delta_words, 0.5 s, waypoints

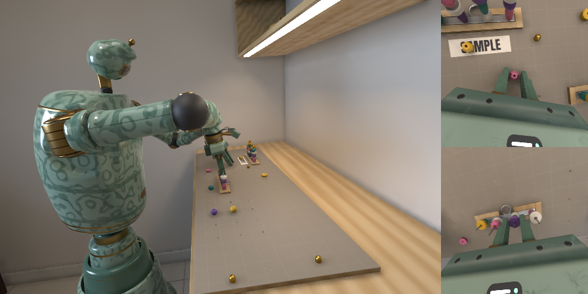R -19 315 844, 15 99 2, 10 0 -100, 23. L 21 362 1082, 46 88 -11, -23 0 -97, 24. Base. Camera 391, -2 25 97, 100 8 0

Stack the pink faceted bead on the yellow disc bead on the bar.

R up 1 open 15 L right 0 tipaway 0 close 14 B500500500
